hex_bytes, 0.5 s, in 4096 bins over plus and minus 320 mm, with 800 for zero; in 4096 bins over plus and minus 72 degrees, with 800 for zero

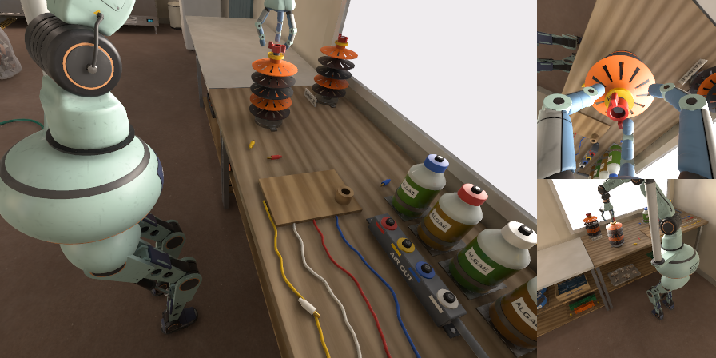R 49 242 930, 0 100 0, 94 0 35, 68, tips 0 -43 147, 37 22 146, -33 22 146. Base. Camera 1324, 7 67 74, 99 -10 0

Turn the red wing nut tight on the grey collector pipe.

7DB6918047FB7FA5B47EF8008008008008008007ED8047FF800800800
